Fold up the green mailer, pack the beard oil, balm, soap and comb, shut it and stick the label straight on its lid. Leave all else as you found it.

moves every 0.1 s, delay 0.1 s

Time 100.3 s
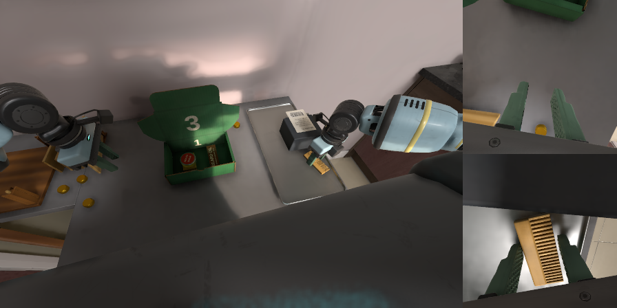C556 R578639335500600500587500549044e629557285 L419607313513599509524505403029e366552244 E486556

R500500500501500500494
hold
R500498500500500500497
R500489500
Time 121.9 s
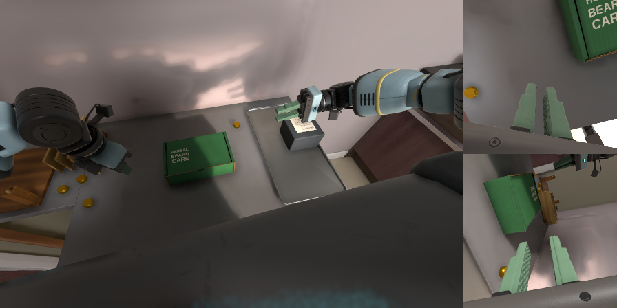C556 R537602356404521480480402495025e609547307 L427605305498599513596505471006e369539250 E486556

L460502486501472498494
L460502486501472497500
L462502487501474497500
L477501491501484499500
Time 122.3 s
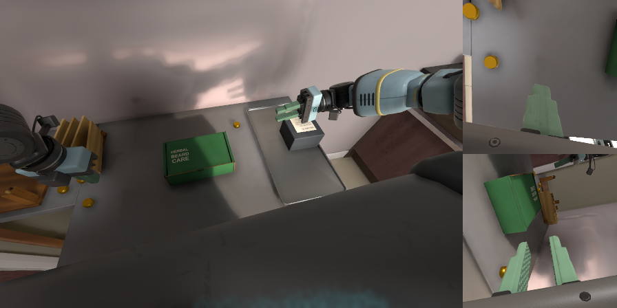C556 R537602356404521480480402495025e609547307 L407606298497599514598500518000e360542230 E486556

L492500497500495500500
hold
hold
hold
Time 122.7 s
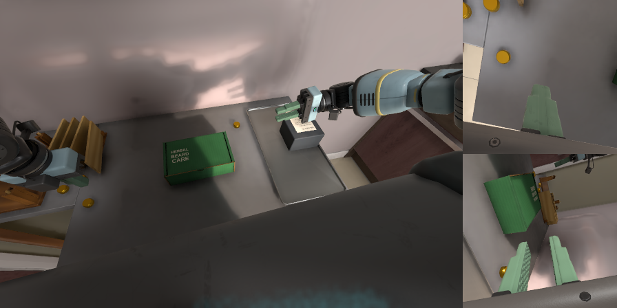C556 R537602356404521480480402495025e609547307 L405606297497599514597500523000e360542228 E486556

hold
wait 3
B501499500
B502495500
L500499501 B504489500
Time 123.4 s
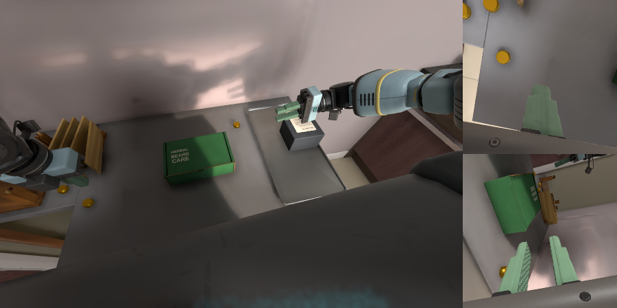C556 R537602356404521480480402495025e609547307 L405606297497599514597500523000e360542228 E486556

L501499501 B506484500
B508479500
B510474500
B511470500
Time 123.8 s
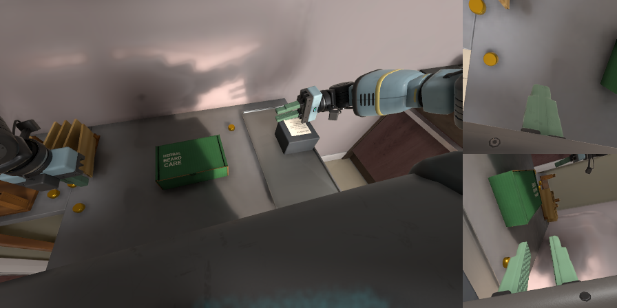C556 R537602356404521480480402495025e609547307 L405605297497599514597500523000e360542228 E486556

B512468500
B513466500
B514465500
B514465499
